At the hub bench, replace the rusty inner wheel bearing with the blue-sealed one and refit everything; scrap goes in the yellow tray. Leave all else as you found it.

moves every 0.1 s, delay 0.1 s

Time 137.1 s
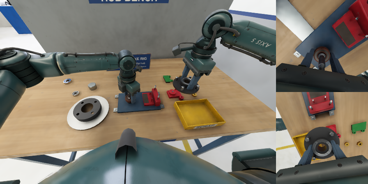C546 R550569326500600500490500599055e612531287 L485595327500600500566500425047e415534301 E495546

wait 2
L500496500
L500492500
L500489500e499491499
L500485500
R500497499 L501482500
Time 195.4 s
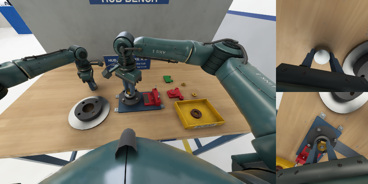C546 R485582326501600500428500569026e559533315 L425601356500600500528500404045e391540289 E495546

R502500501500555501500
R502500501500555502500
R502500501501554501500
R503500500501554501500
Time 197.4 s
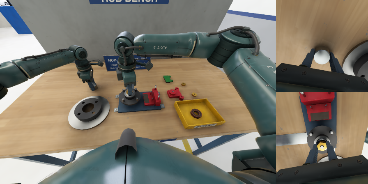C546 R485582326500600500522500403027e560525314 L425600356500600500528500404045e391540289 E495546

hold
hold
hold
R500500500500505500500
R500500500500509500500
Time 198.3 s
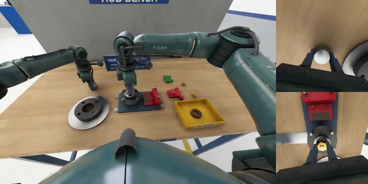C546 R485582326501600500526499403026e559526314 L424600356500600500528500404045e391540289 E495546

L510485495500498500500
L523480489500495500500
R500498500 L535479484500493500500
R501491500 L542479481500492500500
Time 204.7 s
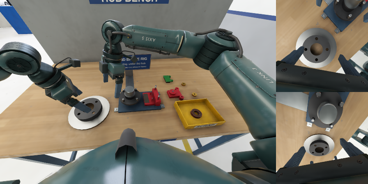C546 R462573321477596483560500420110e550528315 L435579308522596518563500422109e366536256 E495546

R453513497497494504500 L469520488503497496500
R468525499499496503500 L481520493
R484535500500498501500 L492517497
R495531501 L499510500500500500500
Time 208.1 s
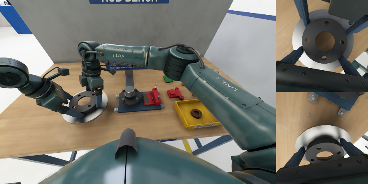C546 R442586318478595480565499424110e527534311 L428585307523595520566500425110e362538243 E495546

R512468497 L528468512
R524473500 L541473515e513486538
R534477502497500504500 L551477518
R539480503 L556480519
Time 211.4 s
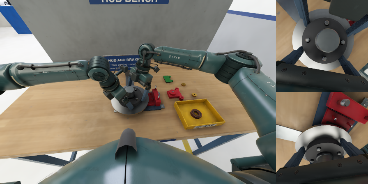C546 R492592332477595480565500424110e574541312 L478592321523595519565499424110e393537290 E495546

R491503492 L507500506
hold
hold
R496503495 L503500503
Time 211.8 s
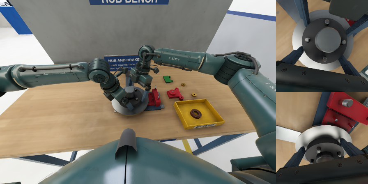C546 R492593332476595480565500424110e574542313 L478593321524595520566500424110e393538291 E495546

R500503499 L499499499
R504499502 L495496496
R507492505 L492490494
R506476505 L495477496
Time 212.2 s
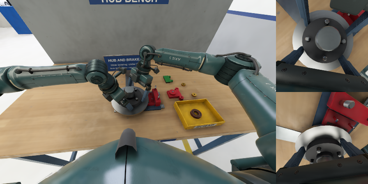C546 R492593332475594478565500424110e575542312 L477592320526594522565500424109e391538289 E495546

R502463502 L498466499500500500500
R502458502500497500500 L495458500
R505460504500493500483 L488456500498500502500
R513474509501483498500 L472469499496500504500e488481486
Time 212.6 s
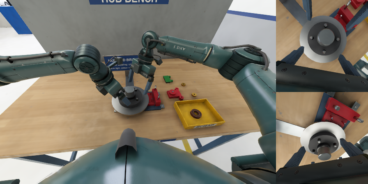C546 R494579334475594478567500426110e575536312 L475578319526594523565500424109e389532287 E495546

R521491516503471497500 L458485498494500506500
R529504523505460497500 L450496498493500508500
R535510527507453497500 L448500498493500508500
R538513529507450498500 L448502498493500508500
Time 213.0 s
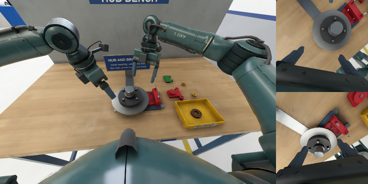C546 R501572339485595474587500451093e571532313 L462569319519597516566500424109e382527280 E495546

R538514530507448499500e503495498 L449502498493500509500
R539514530507447501500e509493497 L452501498494500508500
R539512530507448502500 L457500498494500507500
R538513530507448504500 L467501498495500506500
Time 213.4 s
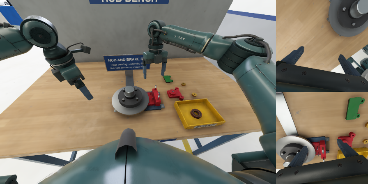C546 R520579354506598482594501534093e572531312 L437570317506600505565500424109e374528270 E495546

R537514530506448505500 L479501499497500504500
R537514530504449505500 L490500500
R535513529503450505500 L497500500
R530517524502456505500
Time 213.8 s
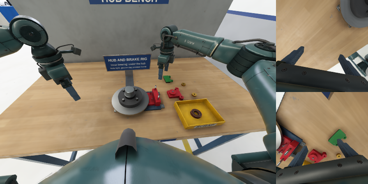C546 R536585367506600496543501590093e580533310 L426570317500600500565500424109e372529267 E495546

R525522519501465504500
R515522512500478503500
R506518505500490501500
R501511501
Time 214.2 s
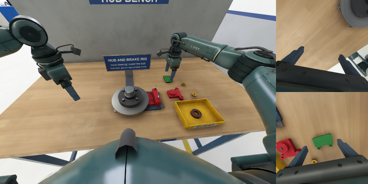C546 R547594376500600499492501600093e582538309 L426570317500600500565500424109e372529267 E495546

hold
hold
hold
R499506500
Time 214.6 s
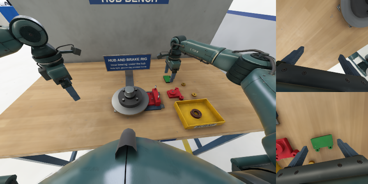C546 R547596376500600500489500599093e582540309 L426570317500600500565500424109e372529267 E495546

R499513501500500500489
R499515501
R500513500
R500507500501499500500
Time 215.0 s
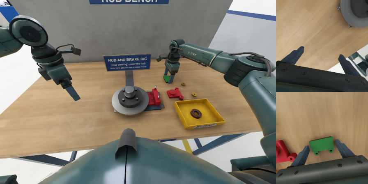C546 R547601376500600500489500599082e582542310 L426570317500600500565500424109e372529267 E495546

hold
R500500499500500500500
R500500500500501500477
R500500500
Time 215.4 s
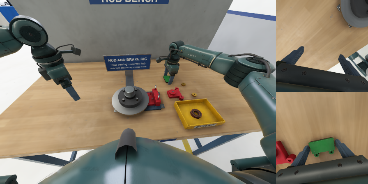C546 R547603376500600500489500599082e582542309 L426570317500600500565500424109e372529267 E495546

hold
hold
hold
hold
R500491500
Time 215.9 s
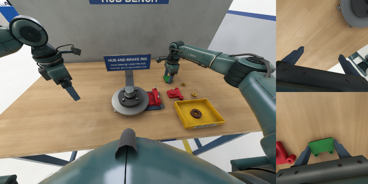C546 R547603376500600501489499599070e582542309 L426570317500600500565500424109e372529267 E495546

R499481499
R495468495
R490461489
R481466478
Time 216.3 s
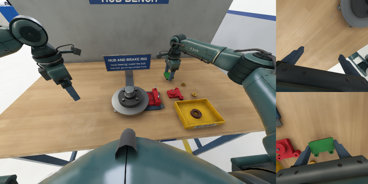C546 R545593374500600501489499599070e583539309 L426570317500600500565500424109e372529267 E495546

R473476467
R469483462
R467485461499500501500
R467485461
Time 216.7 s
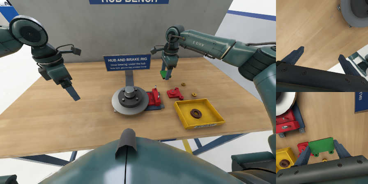C546 R534582360500600501489499599070e587534307 L426570317500600500565500424109e372529267 E495546

R467485461e498491500
R467485461e494490502
R467486461e491490503
R467488461
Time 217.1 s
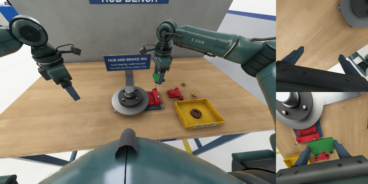C546 R520576343500600501489499599070e586530307 L426570317500600500565500424109e372529267 E495546

R468494462
R477512473
R488530486
R496532495
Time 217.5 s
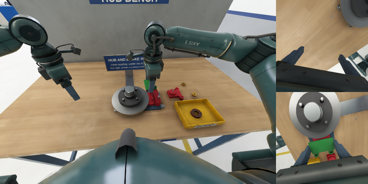C546 R509575330500600501489499599070e581528309 L426570317500600500565500424109e372529267 E495546

R499522499
R500511500
hold
hold
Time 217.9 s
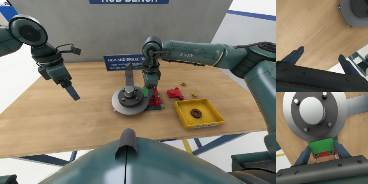C546 R508586328500600500489500599070e581533310 L426570317500600500565500424109e372529267 E495546

hold
R500504500500501500500
R500508500
R500508500
R500506501
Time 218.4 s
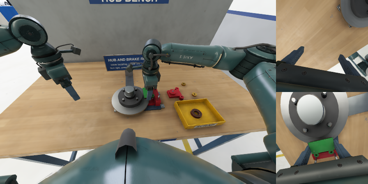C546 R508588328500600500490500600070e581534310 L426570317500600500565500424109e372529267 E495546

R500507501
R500509500
R500510500
R500510500
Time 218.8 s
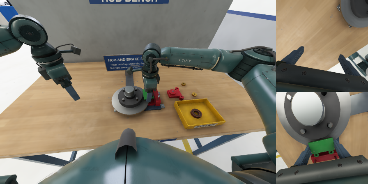C546 R508591328500600500490500600070e581536310 L426570317500600500565500424109e372529267 E495546

R500506500
hold
hold
R500501499500500500515
hold
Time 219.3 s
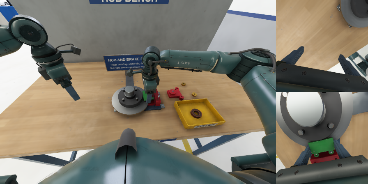C546 R508593329500600500490500600070e581537310 L426570317500600500565500424109e372529267 E495546

R500500500
R500498500
R500490500
R500480500
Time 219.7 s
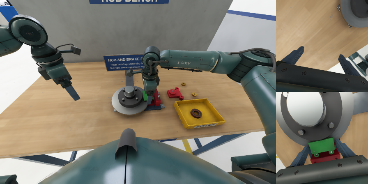C546 R508593328500600500490500600085e581537310 L426570317500600500565500424109e372529267 E495546

R503467501
R509461503500500500490
R525471507
R541488512
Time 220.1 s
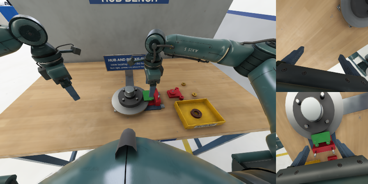C546 R510580329500600501490499599082e582532309 L426570317500600500565500424109e372529267 E495546

R550501514e537501480
R551506514e536503478 L500500500
R551508514e532506478
R549511514e526507480
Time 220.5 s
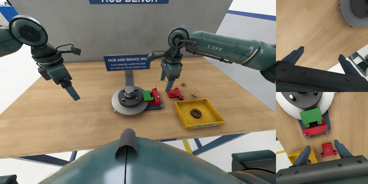C546 R532579335499600501490499599075e597532301 L426570317500600500565500424109e372529267 E495546

R540521512
R528530508
R515529504
R505521501
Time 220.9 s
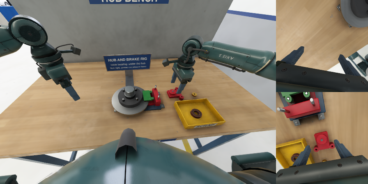C546 R548589340500600500490500600075e606536293 L426570317500600500565500424109e372529267 E495546

R500511500
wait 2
R500500500
R500501500
R500506500
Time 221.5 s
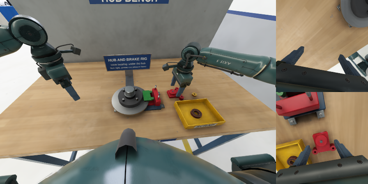C546 R548593340500600500490499600075e607538293 L426570317500600500565500424109e372529267 E495546

R500511499
R500514500
R501515500500499500489
R500514500
